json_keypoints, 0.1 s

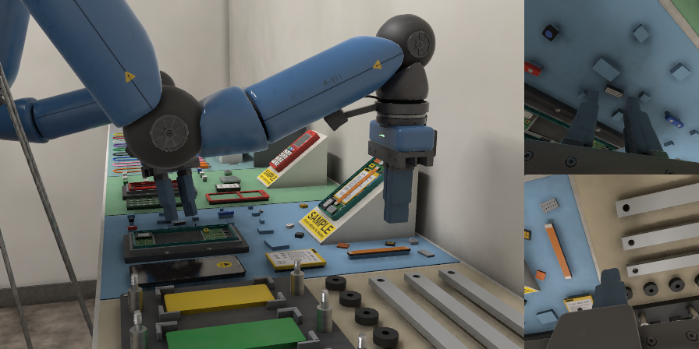R 569 -199 89, 0 0 -100, 0 -100 0, 0. L 304 117 19, 15 -25 -96, 86 51 0, 32. Base. Camera 224 -891 314, 22 95 -22, 97 -23 0
{"right": {"points": [569.5, -199.1, 209.3, 569.3, -189.3, 89.3, 569.3, -209.3, 89.3]}, "left": {"points": [286.5, 146.9, 134.0, 326.7, 129.9, 19.3, 282.3, 103.5, 19.2]}, "base": [0.0, 0.0, 0.000]}

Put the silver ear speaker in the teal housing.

{"right": {"points": [569.6, -199.3, 209.2, 569.4, -189.3, 89.2, 569.4, -209.5, 89.2]}, "left": {"points": [289.0, 143.1, 142.7, 327.1, 129.5, 26.9, 282.7, 103.2, 26.8]}, "base": [-0.1, -0.1, 0.000]}
